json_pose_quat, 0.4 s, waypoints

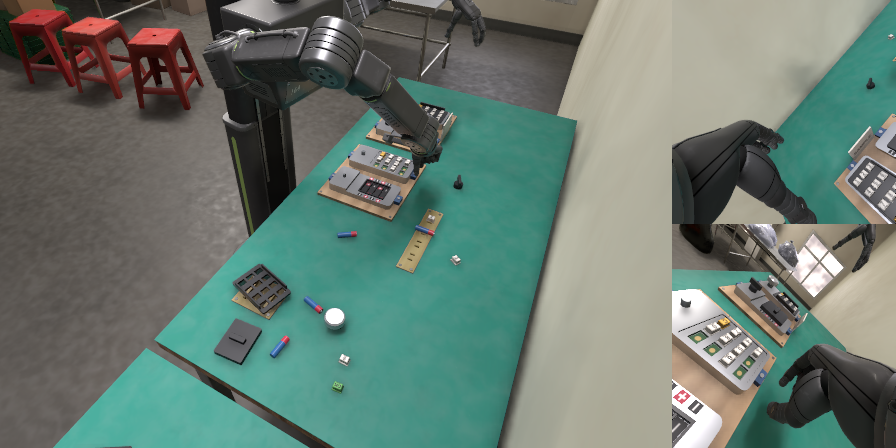R 445 63 75, 0 2 -100, -17 99 2, 13, tips 12 21 104, 12 57 105, 6 37 61, -8 35 51, -19 33 47. L 328 465 264, 0 0 -100, -100 0 0, 81, tips 13 10 103, 18 -89 104, 3 -90 105, -11 -90 102, -24 -88 86. Base. Camera 811 -768 763, -43 55 -72, 79 62 0
{"right": {"position": [0.445, 0.063, 0.075], "rotation": [0.001, -0.084, 0.996, 0.011], "gripper": 0.013, "thumb": [0.012, 0.021, 0.104], "index": [0.012, 0.057, 0.105], "middle": [0.006, 0.037, 0.061], "ring": [-0.008, 0.035, 0.051], "little": [-0.019, 0.033, 0.047]}, "left": {"position": [0.328, 0.465, 0.264], "rotation": [0.001, 0.707, -0.707, 0.000], "gripper": 0.081, "thumb": [0.013, 0.010, 0.103], "index": [0.018, -0.089, 0.104], "middle": [0.003, -0.090, 0.105], "ring": [-0.011, -0.090, 0.102], "little": [-0.024, -0.088, 0.086]}, "base": [0.000, 0.000, 0.000]}

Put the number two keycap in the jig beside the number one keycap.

{"right": {"position": [0.541, -0.021, 0.056], "rotation": [-0.002, -0.092, 0.996, 0.002], "middle": [0.005, 0.037, 0.062], "ring": [-0.008, 0.034, 0.054], "little": [-0.018, 0.033, 0.049]}}
